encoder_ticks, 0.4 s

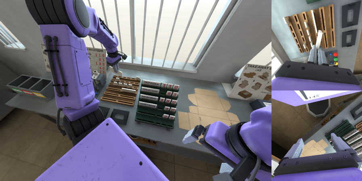R joints 128 40 96 131 95 114 -124, 257 -75 381, 0 0 -100, 0 100 0, 94. L joints 159 18 -37 100 15 -62 75, 406 535 256, 0 0 -100, -99 -14 0, 7. Torso joints 784. Base. Head 43 51. Camera 105 52 694, 46 43 -78, 68 -73 0
3508,2501,3142,3533,3129,3344,638,94,3862,2256,1629,3185,2221,1345,2901,7,784,0,0,2048,2539,2630

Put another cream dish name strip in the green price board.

3508,2502,3143,3536,3129,3343,640,94,3897,2260,1832,3210,2098,1305,2662,0,784,0,0,2048,2539,2629
